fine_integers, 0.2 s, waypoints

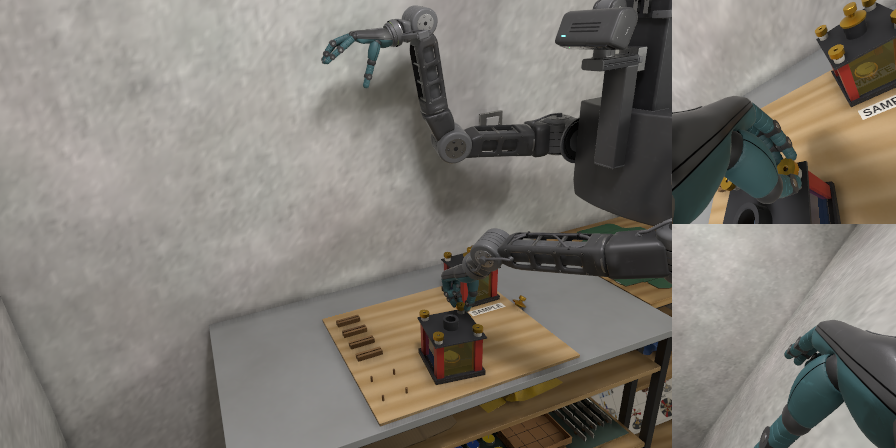R 665 -286 708, 59 -6 -81, 80 -7 59, 96, tips 15 -12 123, 21 106 124, 4 106 125, -13 107 122. L 516 -7 146, 1 1 -100, -22 98 0, 16, tips 17 -30 124, 24 -61 125, 6 -62 125, -10 -42 56. Base. Camera 1069 879 830, -25 -88 -39, -94 31 -10
66539,-28592,70850,19227,17676,5744,9600,1494,-1205,12306,2112,10566,12424,394,10634,12532,-1255,10669,12162,51588,-651,14610,-3427,31085,78,1638,1712,-3007,12423,2449,-6050,12546,647,-6239,12540,-986,-4212,5600,0,0,0

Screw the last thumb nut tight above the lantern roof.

66606,-28610,70915,19219,17672,5750,9600,1492,-1200,12307,2112,10562,12425,393,10631,12533,-1256,10666,12164,52002,-640,14610,2022,31202,38,145,1545,-4766,11842,2289,-5339,12323,605,-5341,12174,-981,-4135,5643,20,1,-1
